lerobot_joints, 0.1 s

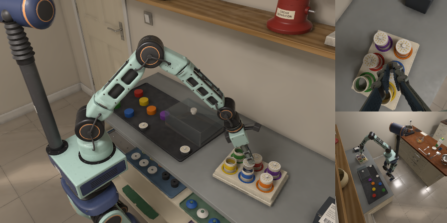R joints 31 38 -11 99 16 19 -9, 506 -405 961, 30 -28 -91, -69 -73 0, 11. Torso joints 412. Base. Camera -310 -869 1865, 52 62 -59, 75 -66 -5
{"j1.pos": 31.1, "j2.pos": 38.4, "j3.pos": -11.5, "j4.pos": 99.4, "j5.pos": 16.0, "j6.pos": 19.1, "j7.pos": -9.3, "grip.pos": 8, "t1.pos": 411.8, "forward.pos": 0.0, "left.pos": 0.0, "turn_left.pos": 0.0}

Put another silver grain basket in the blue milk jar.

{"j1.pos": 32.1, "j2.pos": 40.3, "j3.pos": -10.3, "j4.pos": 99.7, "j5.pos": 16.6, "j6.pos": 16.6, "j7.pos": -9.9, "grip.pos": 0, "t1.pos": 411.8, "forward.pos": 0.0, "left.pos": -0.1, "turn_left.pos": 0.0}
